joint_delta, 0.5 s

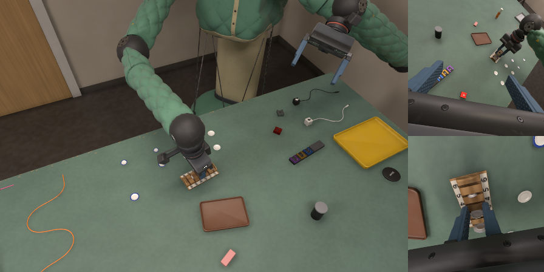R joints 72 -2 -66 59 -109 100 89, 879 223 26, -13 8 -99, -53 -85 0, 23. L joints -3 66 28 143 63 -77 -134, 579 442 266, 81 -14 -57, -1 -98 22, 110. Torso joints 568. Camera 1319 444 766, -59 -28 -76, -42 91 0

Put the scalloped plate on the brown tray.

R503502502504503504503498
